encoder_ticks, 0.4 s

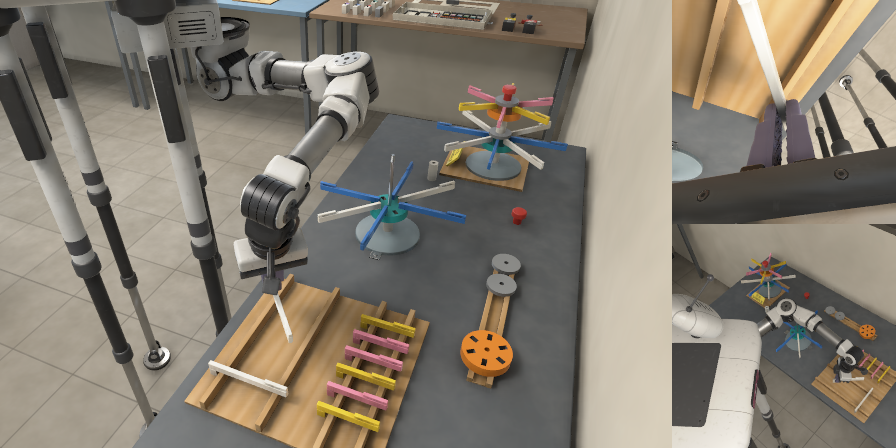R joints 46 101 99 87 68 93 -44, 245 -513 910, -1 26 -97, -100 -6 0, 7. Torso joints 627. Base. Camera 187 -1162 1538, 21 76 -61, 96 -27 -1
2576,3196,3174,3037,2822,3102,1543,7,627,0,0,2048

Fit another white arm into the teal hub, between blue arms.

2414,3241,3125,3263,2904,3154,1979,0,627,0,0,2048
